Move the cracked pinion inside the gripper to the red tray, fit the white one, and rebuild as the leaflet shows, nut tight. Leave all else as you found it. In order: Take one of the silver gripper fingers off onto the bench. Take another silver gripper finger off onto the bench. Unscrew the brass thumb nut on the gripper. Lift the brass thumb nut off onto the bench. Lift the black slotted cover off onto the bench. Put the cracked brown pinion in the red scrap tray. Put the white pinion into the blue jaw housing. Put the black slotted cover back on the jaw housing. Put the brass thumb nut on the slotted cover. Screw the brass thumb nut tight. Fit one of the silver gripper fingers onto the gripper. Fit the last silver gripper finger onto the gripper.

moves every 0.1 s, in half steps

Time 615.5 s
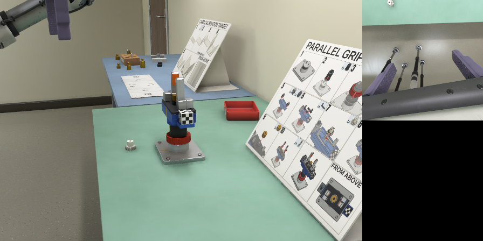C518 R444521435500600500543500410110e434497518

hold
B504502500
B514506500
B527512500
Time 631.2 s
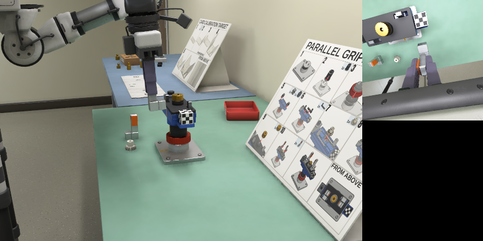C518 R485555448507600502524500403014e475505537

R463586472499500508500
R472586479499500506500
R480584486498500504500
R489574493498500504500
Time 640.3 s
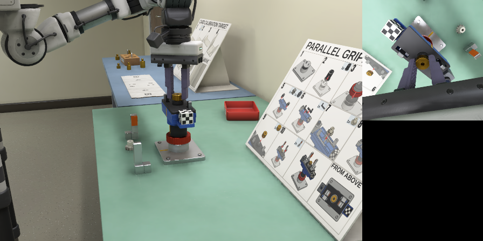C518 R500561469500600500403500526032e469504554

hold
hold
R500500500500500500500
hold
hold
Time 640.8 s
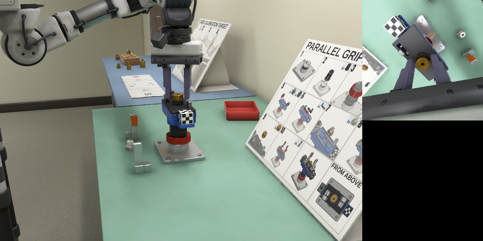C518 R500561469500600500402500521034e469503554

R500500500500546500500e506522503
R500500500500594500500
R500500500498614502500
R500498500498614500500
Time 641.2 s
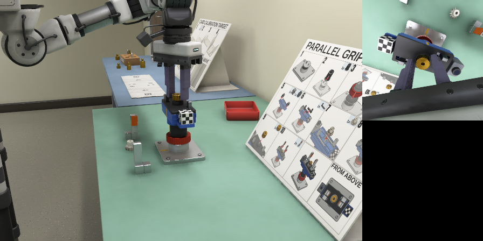C518 R499561469499600500434500575034e471508554

R500500500500614500500
R500500500500616500500
R500500500500616500500e510534499
R500500500500616500500
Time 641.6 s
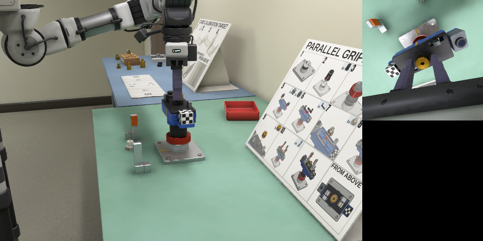C518 R499561469500600500511500599034e473514554

R500502500500614500500
R500500500498614500500
R500500500498616500500e498498502
R500500500500616500500
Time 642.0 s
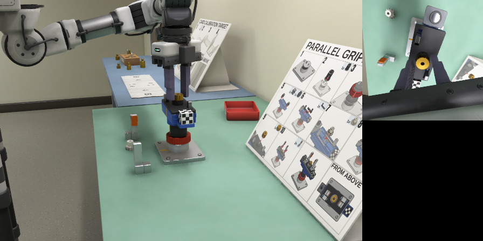C518 R500561469500600500581500558034e473518554

R500500500500614500500
R500500498500614500500e504508496
R500502500500616500500e496486502
R500500500500616500500
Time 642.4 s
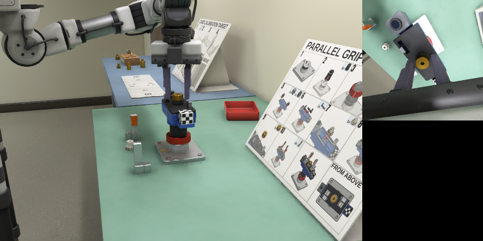C518 R499561469500600500598500479034e473517554

R500500502500614500500
R500500500498614500500e500502500
R500500500500616500500e498490500
R500500500500616500500
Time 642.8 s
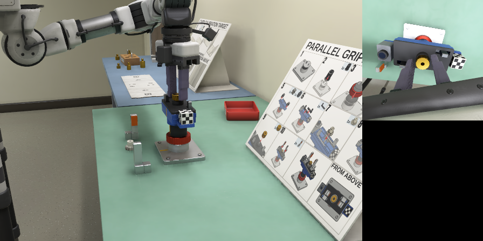C518 R499561469500600500550500413034e473517554

R500500498500614502500
R500500500500614502500e498492500
R500500500500616500500e496486502
R500500502500616498500
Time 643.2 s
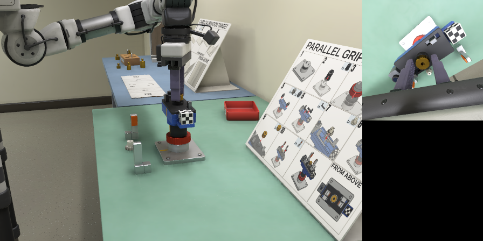C518 R499561469500600500469500405034e473517554

R500500500498614500500
R500500500500606500500
R500500500500568500500
R500500500500528500500
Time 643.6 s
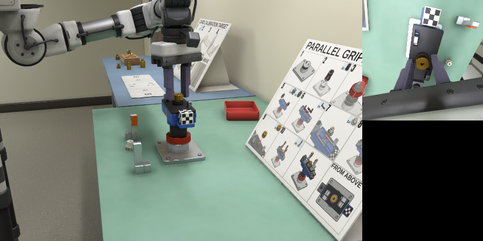C518 R499561469500600500420500440034e474521554

hold
R500500500500500500466
hold
hold
hold
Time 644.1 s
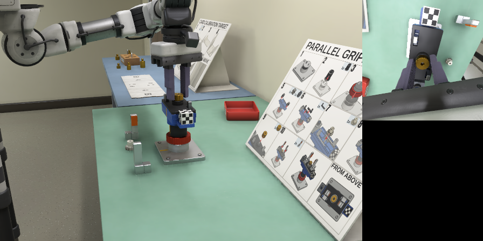C518 R499561469500600500420500440026e474521554

hold
hold
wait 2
R500500500500454500500
R500500500500406500500
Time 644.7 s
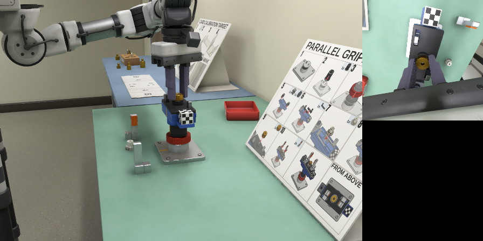C518 R499561469500600500427500432025e474520554

R500500500500386500500
R500500500502386500500
R500500500502386500500
R500500500500384500500
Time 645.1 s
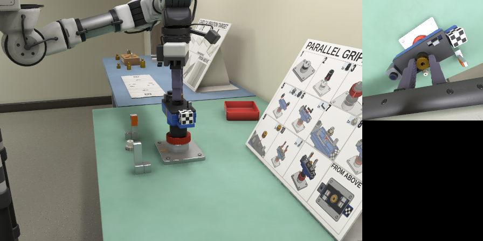C518 R500561469500600500501500400025e473515554

R500500500500384500500
R500500500502384502500
R500500500502386502500
R500500500502386500500
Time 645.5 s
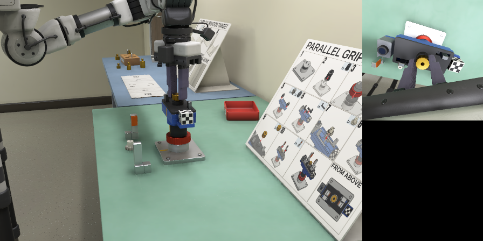C518 R500561469500600500575500434025e471509554

R500500500502384500500
R500500500500384500500e492476497
R500500498500386500500e500500500
R500500498500386500500
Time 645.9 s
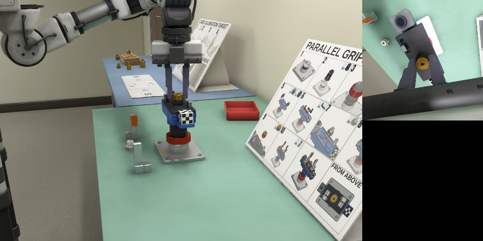C518 R500561469500600500600500501025e470505554

R500500498500384500500e500498498
R500500498500384500500e500500500
R500500500500386500500
R500500500500386500500e502504500
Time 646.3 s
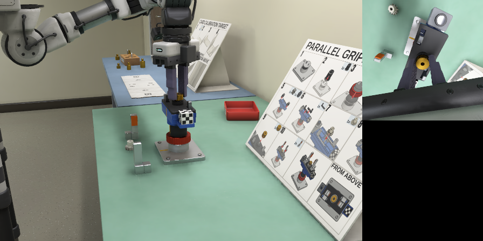C518 R499561469500600500566500575025e469503554

R500500500502384500500e504506498
R500500498502384502500e504508498
R500500498500384500500e502502498
R500500500502386500500
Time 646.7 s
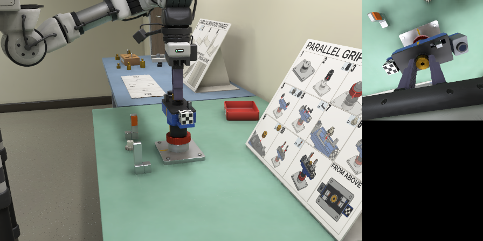C518 R499561469500600500478500598025e470505554

R500500500502386500500e502500498
R500500500502384500510e502504500
R500500500502384500508
R500500500502392500500
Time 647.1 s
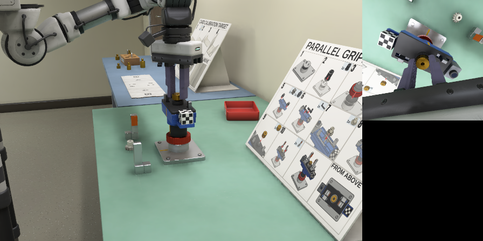C518 R499561469500600500413500550025e469503554

R500500500500432500500
R500500500500474500500
hold
hold
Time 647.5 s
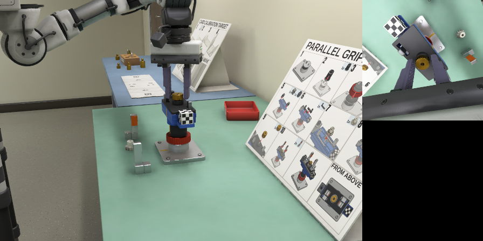C518 R499561469500600500402500521033e468500554

hold
hold
R500500500500546500500
R500500500500592500500
R502500500500614500500
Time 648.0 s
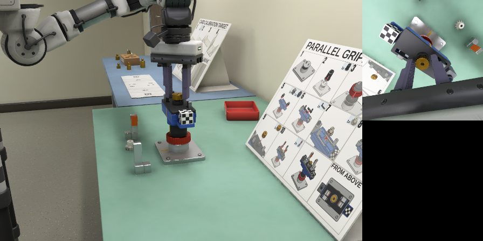C518 R499561469500600500414500551033e469502554

R500500500500614500500e514540500
R500500500500616500500
R500500500498616500500
R500500500498614500500
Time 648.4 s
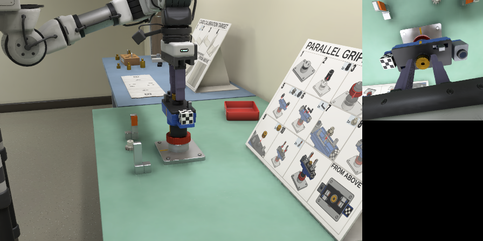C518 R499561469500600500480500598033e471510555

R500500500500614500500
R500500500500616500500
R500500500500616500500
R500502500500614500500
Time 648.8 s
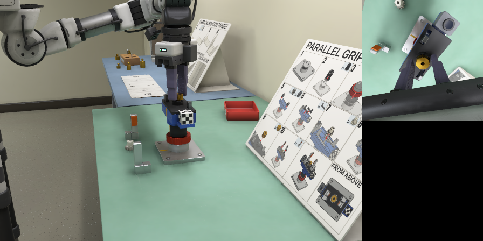C518 R499561469500600500559500581033e473515554

R500500500500614500500
R500500498500616500500e500500500
R500500500500616500500
R500500500500614500500
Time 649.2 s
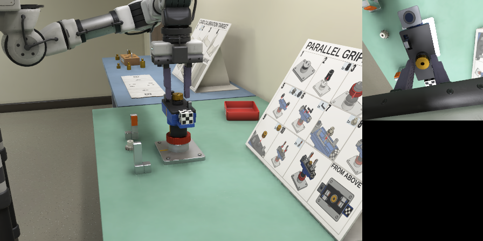C518 R499561469500600500599500510033e473517554

R500500500500614500500e500500500
R500500500500616500500e496486502
R500500500500616500500
R500500500500614502500e502508500
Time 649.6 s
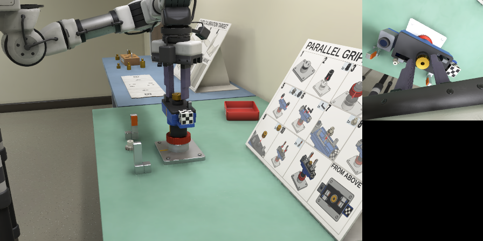C518 R499561469500600500574500433033e473517554

R500500500500614502500e498492500
R500500500500616500500
R500500500498616500500
R500500500498614500500e500500500
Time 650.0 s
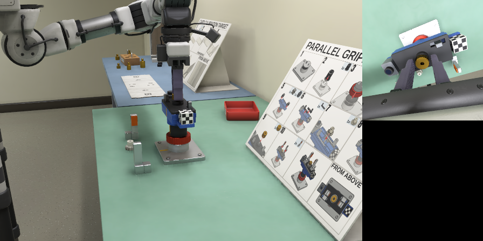C518 R499561469500600500500500400033e474518554

R502500500500614500500e496482500
R500500500500616500500
R500500500500608500500
R500500500500568500500
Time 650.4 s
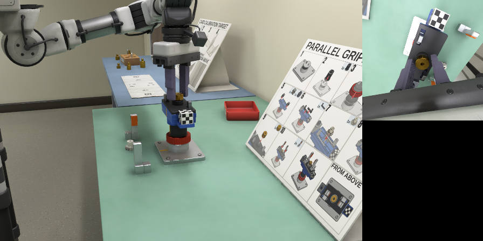C518 R500561469500600500427500431033e474518554

R500500500500526500500
hold
R500500500500500500467
hold
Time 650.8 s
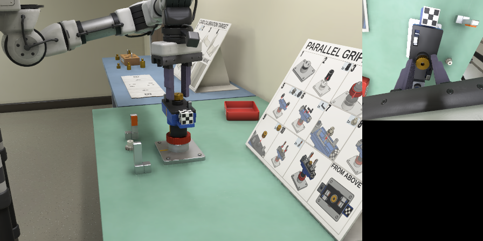C518 R499561469500600500420500440033e474519554

R500500500
hold
hold
hold
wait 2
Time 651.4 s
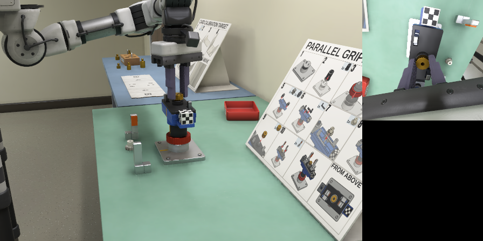C518 R500561469500600500420500440025e474519554

R500500500500454500500
R500500500500408500500
R500500500500386500500
R500500500502384500500
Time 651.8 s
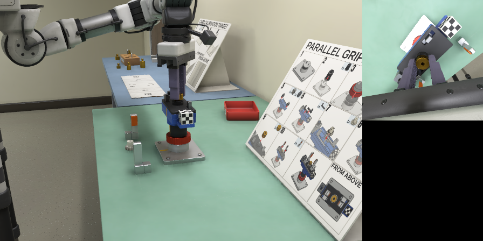C518 R500561469500600500471500404025e473515554

R500500500502384500500
R500500500502386500500
R500500500502386500500
R500500500502384500500
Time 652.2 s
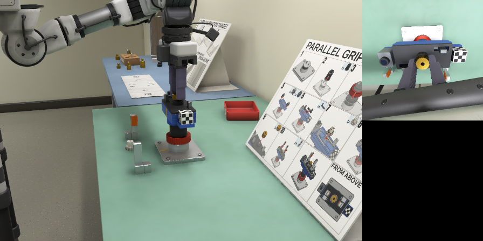C518 R500561469500600500551500414025e471510555

R500502500502384500500
R500502498502386500500
R500502498502386500500e498488496
R500502498500384500500e500500500
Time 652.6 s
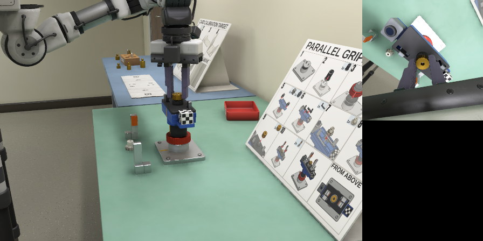C518 R500561469500600500595500470025e469504554

R500500498500384500500e500498500
R500500498500386500500e502506500
R500502498500386500500
R500502498500384500500e500500500
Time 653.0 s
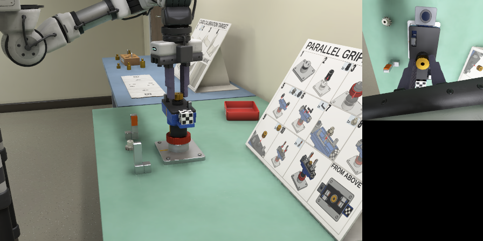C518 R499561469500600500580500559025e469504554

R500502498500384500500e502504500
R500502498500386500500e502502500
R500500498500386500500e504508500
R500500500500384500500
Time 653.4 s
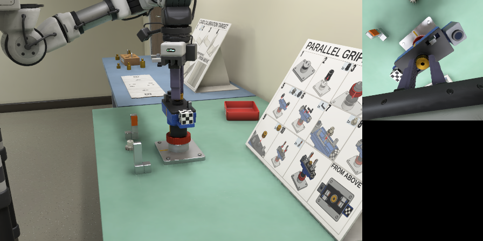C518 R499561469500600500510500600025e470504554

R500500500500384500500e500500498
R500502500502384500500e502504498
R500502500502386500500e502502498
R500500500500386500510e502504500
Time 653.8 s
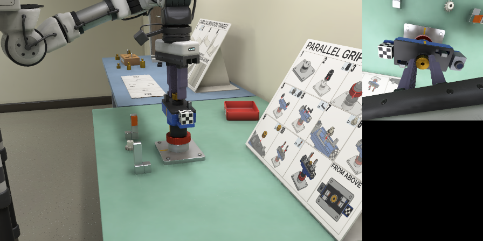C518 R499561469500600500433500574025e469504554

R500502500502384502508
R500502500502392502500e495482494
R500500500502432500500
R500498500500474500500
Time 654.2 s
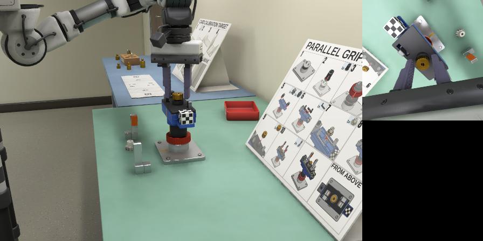C518 R499561469500600500402500522033e469502554

hold
hold
hold
hold
R500500500500546500500
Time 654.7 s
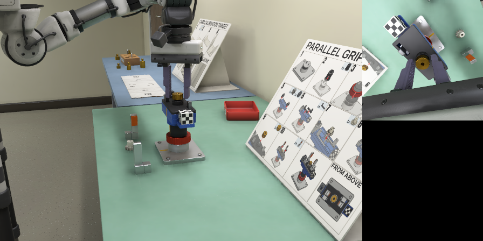C518 R499561469500600500403500524033e469502554

R500500500500592500500
R500500500498614500500
R500500500498614500500
R500500500500616500500e512538501
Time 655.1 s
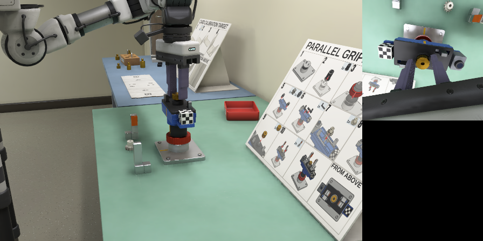C518 R499561469500600500450500587033e471508554

R500502500500616500500
R500502500500614500500
R500500500498614500500
R500498500498616500500
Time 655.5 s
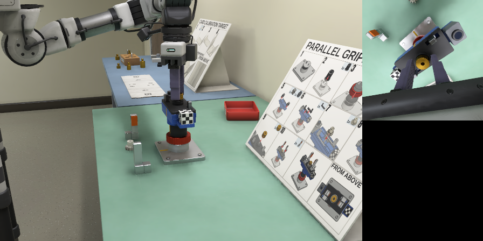C518 R499561469500600500531500595033e473514554

R500500500500616500500
R500500500500614500500
R500500498500614500500e500496498
R500500500500616500500
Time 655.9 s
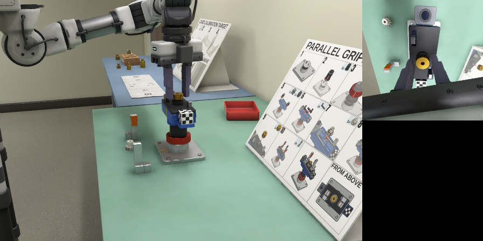C518 R499561469500600500587500550033e473517554

R500500500500616500500
R500502500498614500500e498496502
R502502500498614500500e496488502
R500498502500616500500
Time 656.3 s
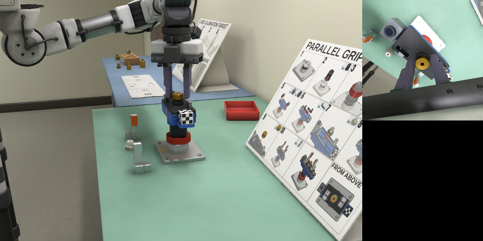C518 R500561469500600500591500459033e473516554

R500500500500616500500e504512498
R500500500500614500500e498492500
R500500500500614500500
R500500500500616500500
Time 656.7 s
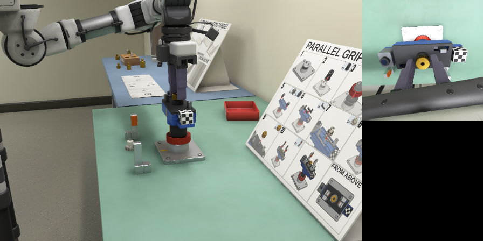C518 R499561469500600500531500405033e473517554

R500502498500616502500e500498500
R500500500500614500500e498486498
R500498500500614500500
R500500500498616500500
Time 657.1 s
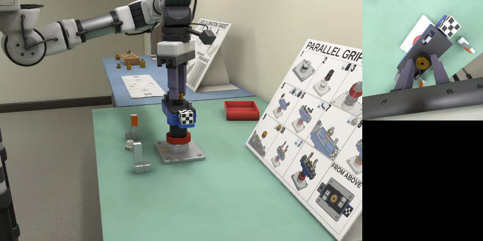C518 R499561469500600500450500413033e473517554

R500502500500608500500
R500500500500568500500
R500498500500526500500
hold
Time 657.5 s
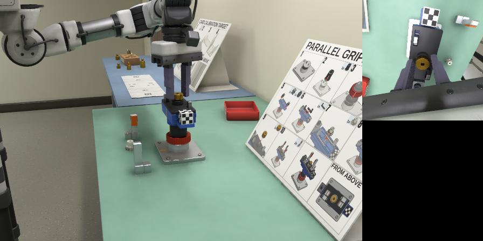C518 R500561469500600500420500440033e474520554

R500500500500500500467
hold
hold
hold
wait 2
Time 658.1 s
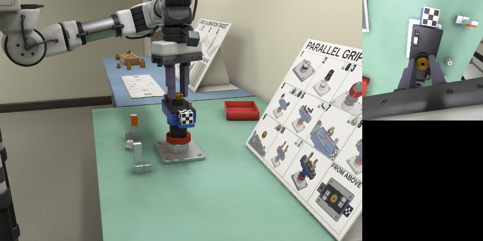C518 R500561469500600500420500440025e474520554

hold
hold
R500500500500454500500
R500500500500406500500
R498500500502386500500
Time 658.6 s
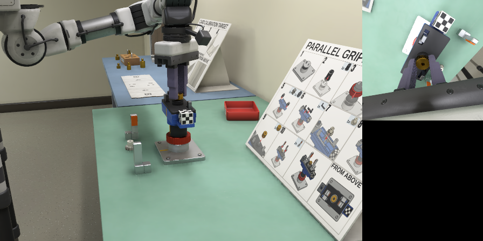C518 R500561469500600500452500412025e474518554

R498500500502386500500
R498500500500386500500
R498500500500386500500
R498500500502384500500
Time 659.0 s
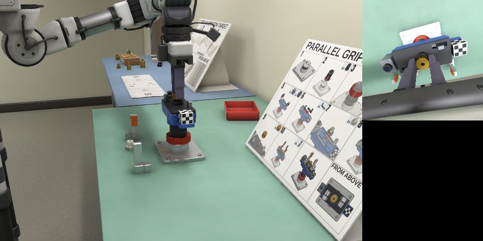C518 R500561469500600500532500405025e472513555

R498500498502384502500
R498502498500386502500
R498502498500386500500
R498502498500384500500
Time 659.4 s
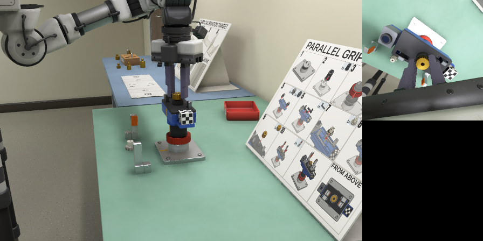C518 R500560470501600500592500460025e470506554

R498502498500384502500e496484496
R500502498500386502500e500498498
R500502498500386500500e500498498
R500502498500384500500e502504500
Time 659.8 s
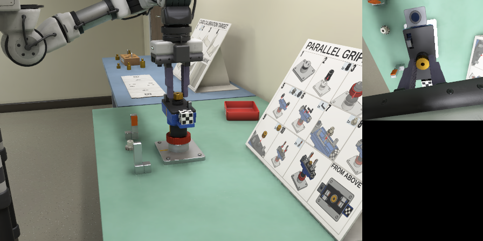C518 R499560470500600500591500541025e469504554

R500502498500384500500e502500498
R500502498500386500500e502502498
R500502498500386500500e502504498
R502502498500384500500e502500496
